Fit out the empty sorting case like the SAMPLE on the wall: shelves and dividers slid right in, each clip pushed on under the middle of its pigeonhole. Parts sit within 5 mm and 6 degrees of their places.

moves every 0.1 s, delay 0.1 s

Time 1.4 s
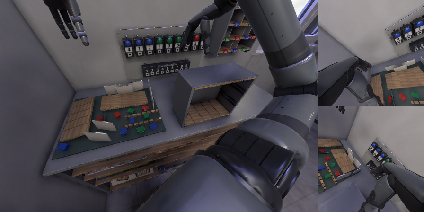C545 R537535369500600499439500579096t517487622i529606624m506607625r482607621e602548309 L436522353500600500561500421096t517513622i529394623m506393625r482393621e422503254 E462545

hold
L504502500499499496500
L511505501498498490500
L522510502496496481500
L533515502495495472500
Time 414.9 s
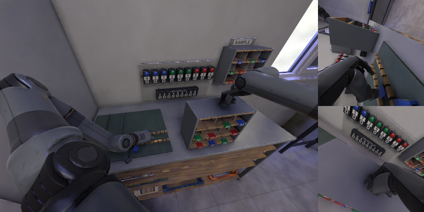C538 R590591363498599484494516599000t536565599i525545563m506540565r487537559e599534258 L479644354493580559406513470025t517482624i526425625m506456575r487459566e407538314 E537538

L495501507498499501500
Rt500484515
hold
hold
hold
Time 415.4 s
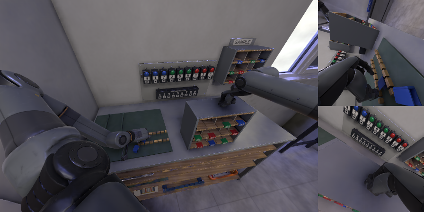C538 R590591363498599484494516599000t537565599i525545563m506540565r487537559e599534258 L475643355491582557406512468025t517482624i526425625m506456575r487459566e406535311 E537538

hold
L503501503
L504501503
hold
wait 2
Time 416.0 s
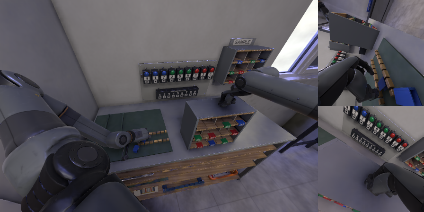C538 R590591363498599484494516599000t537565599i525545563m506540565r487537559e599534258 L476643355491582557406512468025t517482624i526425625m506456575r487459566e406535311 E537538

Rt500485515 L502505504
L501509504
L501513505
L501516506499501501500
L501517508
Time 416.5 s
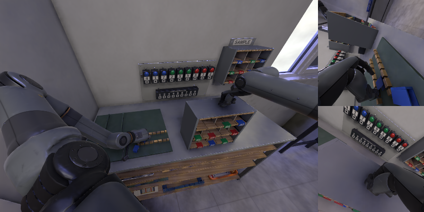C538 R590591363498599484494516599000t537565599i525545563m506540565r487537559e599534258 L476647355491582557406512469025t517482624i526425625m506456575r487459566e407538314 E537538

L501516509
L502513508
L502509506
hold
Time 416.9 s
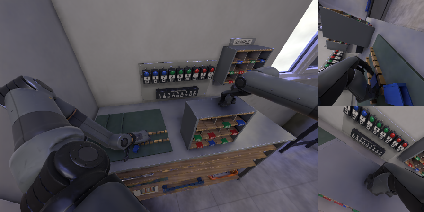C538 R590591363498599484494516599000t537565599i525545563m506540565r487537559e599534258 L475652357491582556406511469025t517482624i526425625m506456575r487459566e408541316 E537538

hold
Lt500497500i500502500
Lt500494500i499504500
hold
Lt500495500i500504500
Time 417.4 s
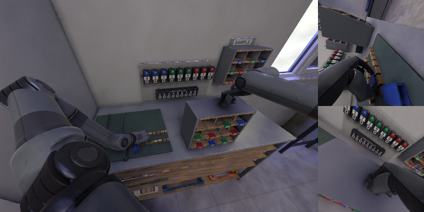C538 R590591363498599484494516599000t537565599i525545563m506540565r487537559e599534258 L475653358491582556406511469022t517479624i526427625m506456575r487459566e409542317 E537538

Lt500496500i500504500
Rt499484516 Lt500496500i500504500
Lt500496500i500504500
Lt500496500i500504500
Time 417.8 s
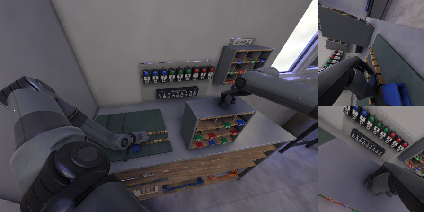C538 R590591363498599484494516599000t537565599i525545563m506540565r487537559e599534258 L475653358491582556406511469014t517474624i525432625m506456575r487459566e409542317 E537538

Lt500496500i500504500
Lt500496500i500504500
Lt500499500i500501500
Lt501495498i500506498m500500499r500500499
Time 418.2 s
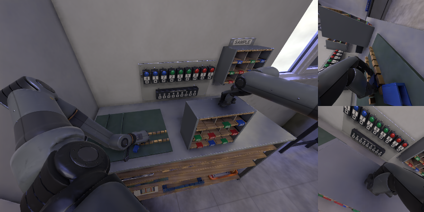C538 R590591363498599484494516599000t537565599i525545563m506540565r487537559e599534258 L475653358491582556406511469009t517471624i525435625m506456575r487459566e409542317 E537538

Lt501489496i499511496m500500497r500500497
Lt502486496i499513496
Lm500500497r500500497
Li499512496m500500497r500500497
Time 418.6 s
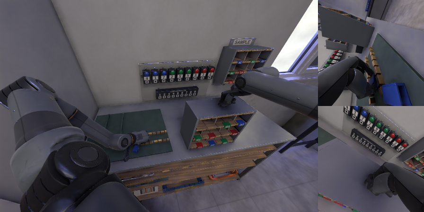C538 R590591363498599484494516599000t537565599i525545563m506540565r487537559e599534258 L475653358491582556406511469006t516469623i525436624m506456572r487459564e409542317 E537538

Lm500500497
Rt500484515 Li499513496m500500497r500500497
hold
Lm500500497r500500497
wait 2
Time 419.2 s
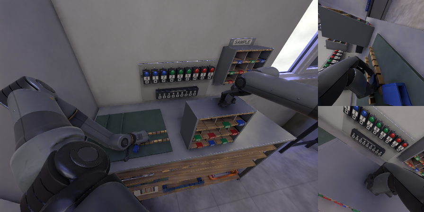C538 R590591363498599484494516599000t537565599i525545563m506540565r487537559e599534258 L475653358491582556406511469006t516469623i525437625m506456567r487459559e409542317 E537538

L501503503m500500497r500499498
hold
hold
L502502504m500499499r500498499
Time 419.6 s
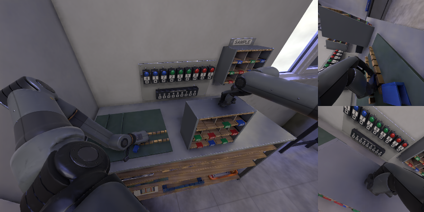C538 R590591363498599484494516599000t537565599i525545563m506540565r487537559e599534258 L475653357491582557406511469006t516468623i525437625m506456564r487458557e409542317 E537538

hold
L502498504
L502491503
L503484512499502503500
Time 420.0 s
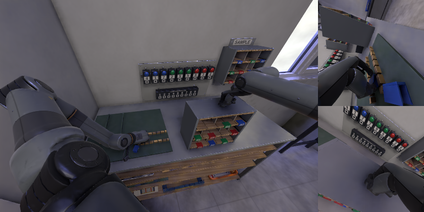C538 R590591363498599484494516599000t537565599i525545563m506540565r487537559e599534258 L475650358491582557406511469006t516468623i525437625m506455563r486457556e408540315 E537538

Rt499484515 L505480527498507508500
L506482543498512513500
L507488554497516516500
L508494549497514513500
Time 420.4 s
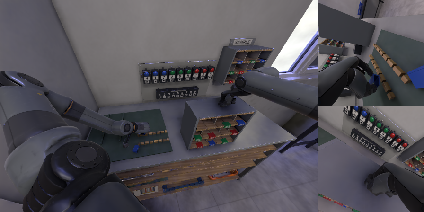C538 R590591363498599484494516599000t537565599i525545563m506540565r487537559e599534258 L476643370487582556402497482006t516468623i525437625m506455563r486457556e407536314 E537538

L507498532497508507500
L506502518498503503500
L506503514498502501500e500510504
R503526498 L506504513498502500500e496514501
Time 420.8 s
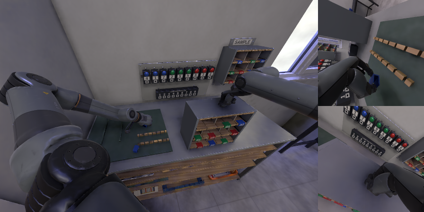C538 R590591363498599484494516599000t537565599i525545563m506540565r487537559e599534258 L479641382486582555401487494006t516468623i525437625m506455563r486457556e410540318 E537538

L503505513498501501500t504488497e497513501
L506502514499502500500e499512502
Rt500485515 L508501514498502500500
L506503513498502501500
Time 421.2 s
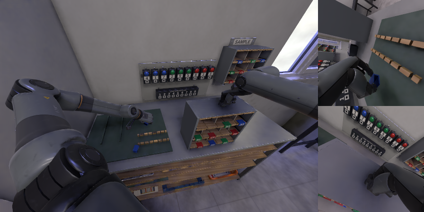C538 R590591363498599484494516598000t536564600i525545563m506540565r487537559e599534258 L479642386487583554401487497007t517469623i525437625m506455563r486457556e409544318 E537538

L507502514499502501500
L506503514498502500500
L513508524495502496500
L525516538490502489500
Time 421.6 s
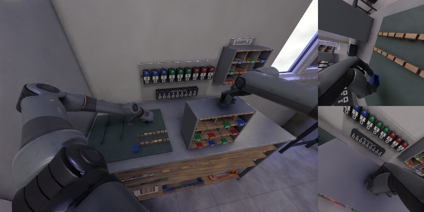C538 R590591363498599484494516598000t537565599i525545563m506540565r487537559e599534258 L481642391489585552401487500007t517469623i525437625m506455563r486457556e410548320 E537538

L522516536491508485500
L506511520499518485500
L491507505506523488500
L484507497510523491500
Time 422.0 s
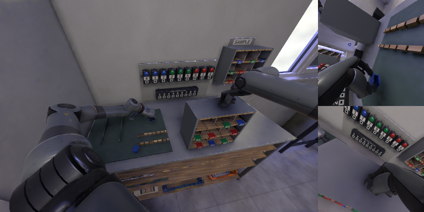C538 R590591363498599484494516599000t537565599i525545563m506540565r487537559e599534258 L486647401520587545403510524007t517469623i525437625m506455563r486457556e414572321 E537538

R502526498 L487511496508516495500
R503526498 L496518499504507499500
L502518502
L503513503t503489497
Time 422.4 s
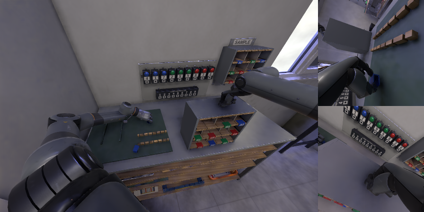C538 R590591363498599484494516598000t537565599i525545563m506540565r487537559e599534258 L483652399531582549408512538007t517469623i525437625m506455563r486457556e413578319 E537538

L502508503t501495498i499506498
L502505503t500501500i500499500
Rt499485515i500499500
Lt500502500i500498500
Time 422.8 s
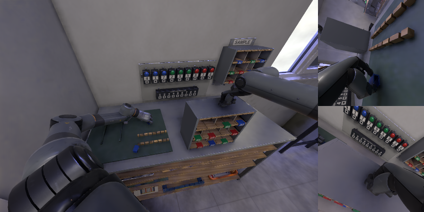C538 R590591363498599484494516598000t537565599i525545563m506540565r487537559e599534258 L483653399531582549408512538008t516470623i525435625m506455563r486457556e414578319 E537538

Lt500502500i500498500
Lt500504500i500497500
Lt501511500i501491500m500501505r500502504
Lt501512500i501493500m500500506r500503506
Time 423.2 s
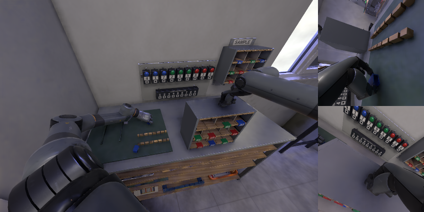C538 R590591363498599484494516598000t537565599i525545563m506540565r487537559e599534258 L483653399531582549408512538015t516474623i526431625m506455564r486457557e414578319 E537538

Lt500508500m500500506r500502507
Li500498500m500500506r500501506
Lm500501505r500500505
Lm500501504
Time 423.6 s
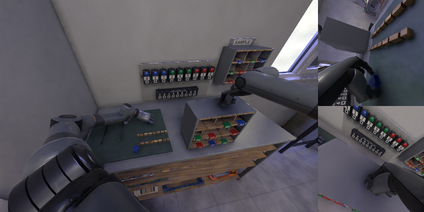C538 R590591363498599484494516598000t537565599i525545563m506540565r487537559e599534258 L483653399531582549408512538025t517482623i526426625m506456571r487460564e414578319 E537538

Lm500500503
hold
Lm500500501
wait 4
Rt500485514 L502504504
hold
hold
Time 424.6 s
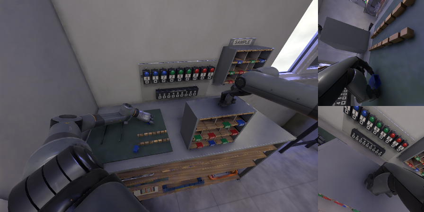C538 R590591363498599484494516598000t537565599i525545563m506540565r487537559e599534258 L483653399531582549408512538025t517483623i526426625m506456575r487459566e414579319 E537538

L503502503
L503498503t501499501
L503492503499499500500t500503500i500496500
L506484504500495500500t500506500i500494500
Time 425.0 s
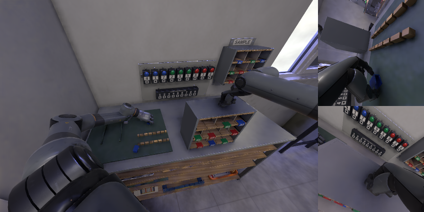C538 R590591363498599484494516598000t537565599i525544563m506540565r487537559e599534258 L483651399531582549408512538026t517483624i526425625m506456575r487459566e413577318 E537538

L510478506500489501500
Rt499486515 L515480507501480501500
L518486507501473500500
L518491505502470499500
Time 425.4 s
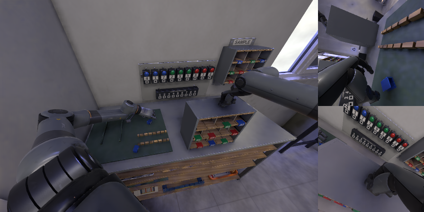C538 R590591363498599484494516598000t537565599i525544563m506540565r487537559e599534258 L487643401518582555402511517034t516488623i527420625m506456575r487459566e410571317 E537538

L516495503502470498500
L513498501502470496500
L511499501503470496500
L508502500502469498500
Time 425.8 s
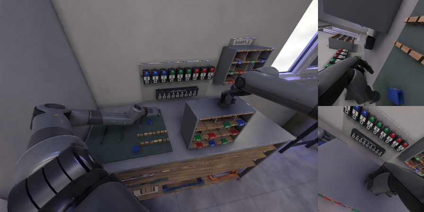C538 R590591363498599484494516598000t537565599i525545563m506540565r487537559e599534258 L491639401492579560407516466034t516488623i527420625m506456575r487459566e409565319 E537538

L504504500500469499500
L502507499499469500500
L500509499498470501500
L498510500496470502500e520523510
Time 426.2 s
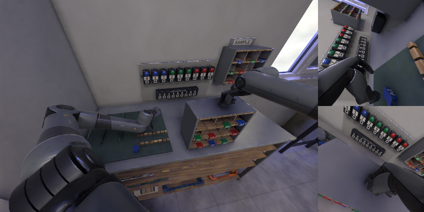C538 R590591363498599484494516598000t537565599i525545563m506540565r487537559e599534258 L491640399470580552429517432034t516488623i527420625m506456575r487459566e413569321 E537538

L496510500495472503500e522522510
L497510500496478503500e519520507
L499508501497485502500e514513505
hold
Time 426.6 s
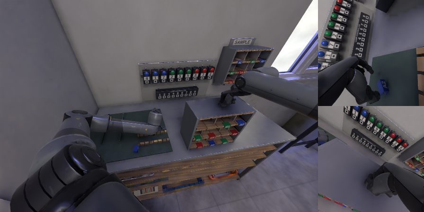C538 R590591363498599484494516598000t537565599i525545563m506540565r487537559e599534258 L488643396452581533458511410034t516488623i527420625m506456575r487459566e421578325 E537538

L502504503499498501500
Rt500485515
L502503504
hold
hold
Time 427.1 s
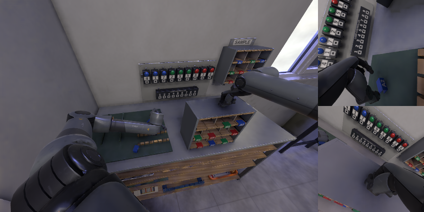C538 R590591363498599484494516598000t537565599i525545563m506540565r487537559e599534258 L487644396450581530461510408034t516488623i527420625m506456575r487459566e423579325 E537538

hold
L502502505
hold
Rt499485516
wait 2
L502507503
L500510504500499501500
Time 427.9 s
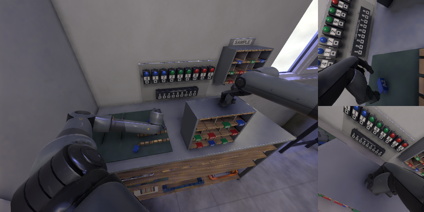C538 R590591363498599484494516599000t537565600i525545563m506540565r487537559e599534258 L487644396450581530461510408034t516488623i527420625m506456575r487459566e423580325 E537538

L499515505
L498518505500500500500
L497519506
Rt499485515 L496518506
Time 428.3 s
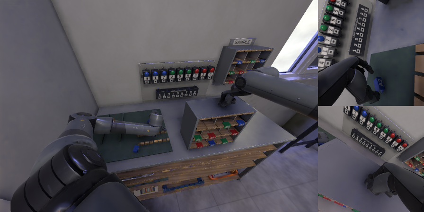C538 R590591363498599484494516599000t537565600i525545563m506540565r487537559e599534258 L486648397450581530462511408034t516488623i527420625m506456575r487459566e423582325 E537538

L498514506
L500510505
L501506504
Rt499484514
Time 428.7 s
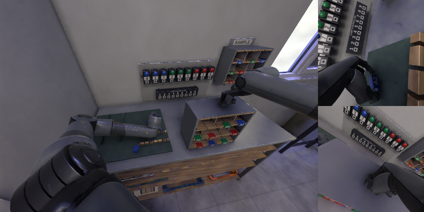C538 R590591363498599484494516599000t537565600i525545563m506540565r487537559e599534258 L484653398450581530462511408034t516488623i527420625m506456575r487459566e424584324 E537538

hold
Lt501496500i500503500
Lt500494500i499505500
hold
Lt500496500i500505500
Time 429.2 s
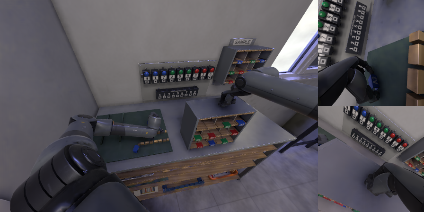C538 R590591363498599484494516598000t537564599i525545563m506540565r487537559e599534258 L484653398450581531462511408030t517486623i526422625m506456575r487459566e423583324 E537538

Lt500497500i499505500
Lt500497500
Rt500485515 Lt500497500i500504500
Lt501500500i500501500
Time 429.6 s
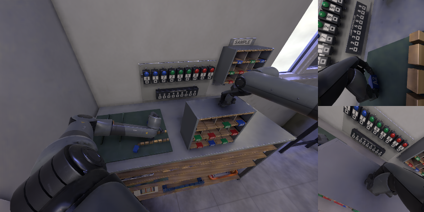C538 R590591363498599484494516598000t537564599i525544563m506540565r487537559e599534258 L484653398450581531462511408023t517481623i526428625m506456575r487459566e423583324 E537538

Lt501495499i500505499m500500499r500500499
Lt501490499i499510498m500500497r500500497
Lt500488498i499512497
Rt499486515 Lm500500497r500500497
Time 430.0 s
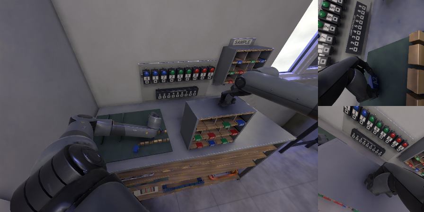C538 R590591363498599484494516598000t537565599i525544563m506540565r487537559e599534258 L484653398450581531462511408018t517478623i525432624m506456573r487459564e423583324 E537538

Lt501490498i499509498m500500497r500500497
Lm500500497
Lt502490499m500500497r500500497
Li499510498m500500497
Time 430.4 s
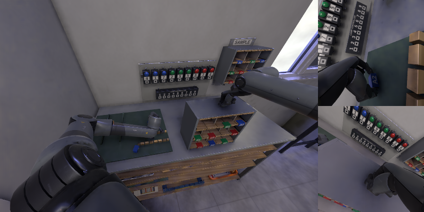C538 R590591363498599484494516598000t537565599i525545563m506540565r487537559e599534258 L484653398450581531462511408016t516477623i525432624m506456569r487459561e423583324 E537538

Lm500500497r500499497
L503503503t502489498i499511498m500500497
Li499511497m500500497r500499498
L502503503t502488497r500499498
Li499512497m500499498
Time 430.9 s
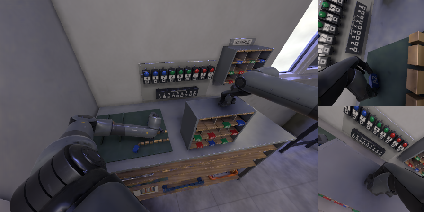C538 R590591363498599484494516598000t537565599i525545563m506540565r487537559e599534258 L484653398450581531462511408016t516477623i525433624m506456565r487458558e423584324 E537538

L502503503t503487497r500499499
hold
L502499503
L502492503i499513497
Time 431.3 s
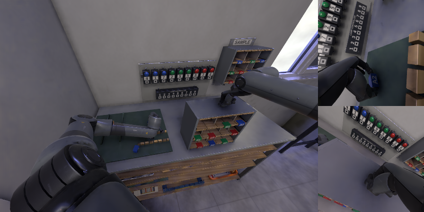C538 R590591363498599484494516598000t537565599i525545563m506540565r487537559e599534258 L484653398450581531462511408016t516477623i525433625m506455564r486457556e423584324 E537538

Rt499485515 L507485496
L516481483499501501500
L524483469498502502500e501497502
L531489458498502502500e505504502
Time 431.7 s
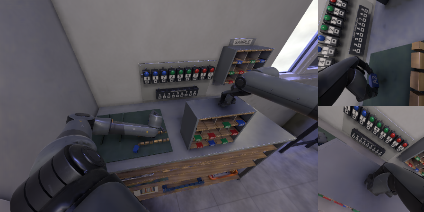C538 R590591363498599484494516598000t537565599i525545563m506540565r487537559e599534258 L488645392450581531461510409016t516477623i525433625m506455563r486457556e422581324 E537538

L535493453498503502500e510511502
L535495452498505502500e512514501
L535496453498508501500e512514500
L535497452498512501500e512514500
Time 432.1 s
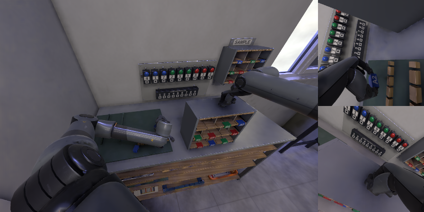C538 R590591363498599484494516598000t537565599i525545563m506540565r487537559e599534258 L500641373450581532456508411016t516477623i525433625m506455563r486457556e425584325 E537538

Rt500485515 L535498452498515500500e511513499
L535499452497517500500e511512499
L535500452497520500500e512511499
L535500453498521499500e512511500
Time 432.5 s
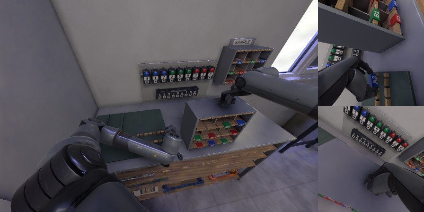C538 R590591363498599484494516598000t537565599i525545563m506540565r487537559e599534258 L514639350458581540437506422016t516477623i525433625m506455563r486457556e430590324 E537538

L540500458498522498500e518512501
L546500464498521499500e526514503
L552499473499518499500e536514504
Rt499485515 L557499482500515499500e543512504
